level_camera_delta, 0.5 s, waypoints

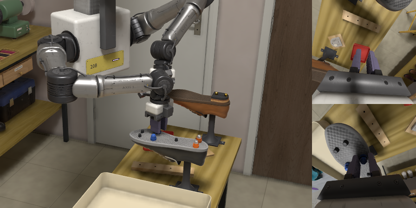R 35 782 1515, -1 100 0, 64 0 77, 24. L 46 734 1683, 0 96 -27, -100 0 -1, 18. Base. Camera 1004, 1 42 91, 100 -3 0

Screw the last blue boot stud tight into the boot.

R500500500500473499476 L500500500 B500500500
